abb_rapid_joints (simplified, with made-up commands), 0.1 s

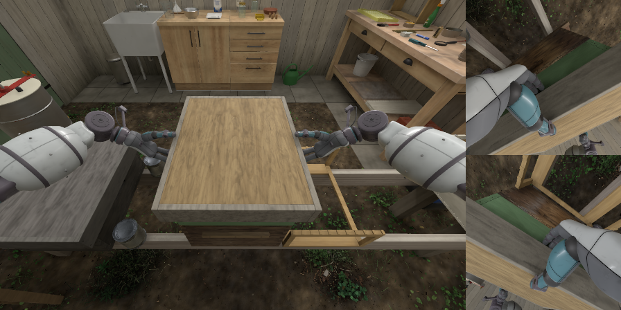R joints 67 59 -52 89 119 -67 100, 703 -245 905, 1 100 -1, 2 -1 -100, 95, tips 23 0 153, 30 116 155, 5 116 154. L joints 69 58 -55 89 120 -66 99, 705 226 902, -1 -100 1, -2 1 100, 96, tips 21 1 153, 29 -116 155, 5 -116 154. Torso joints 463. Base. Head 0 49. Camera 203 0 1419, 66 0 -75, 0 -100 0
T_ROB_R: MoveAbsJ [66.8,59.1,-52.1,89.1,119.1,-67.3,99.5], v10, fine, tool0;
T_ROB_R: g_MoveTo 95.3;
T_ROB_R: Set_thumb [22.8,0.3,153.0];
T_ROB_R: Set_index [29.9,116.4,154.6];
T_ROB_R: Set_middle [5.1,115.5,154.3];
T_ROB_L: MoveAbsJ [68.7,58.1,-55.1,89.0,120.2,-65.9,99.0], v10, fine, tool0;
T_ROB_L: g_MoveTo 96.0;
T_ROB_L: Set_thumb [20.9,0.8,153.5];
T_ROB_L: Set_index [29.5,-115.6,155.1];
T_ROB_L: Set_middle [5.2,-115.5,154.5];
Set_torso [463.0];
Set_base [0.0,0.0,0.0];
Set_head [0.0,48.7];

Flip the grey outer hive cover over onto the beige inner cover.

T_ROB_R: MoveAbsJ [66.6,59.6,-51.7,88.3,119.8,-68.1,98.4], v60, fine, tool0;
T_ROB_R: g_MoveTo 110.2;
T_ROB_R: Set_thumb [21.8,-7.2,153.0];
T_ROB_R: Set_index [29.9,124.3,154.6];
T_ROB_R: Set_middle [5.7,124.5,154.3];
T_ROB_L: MoveAbsJ [69.2,58.9,-55.8,88.3,121.4,-66.3,97.7], v60, fine, tool0;
T_ROB_L: g_MoveTo 110.8;
T_ROB_L: Set_thumb [21.0,7.2,153.4];
T_ROB_L: Set_index [29.5,-123.5,155.0];
T_ROB_L: Set_middle [5.3,-123.8,154.4];
Set_base [0.0,-0.2,0.0];
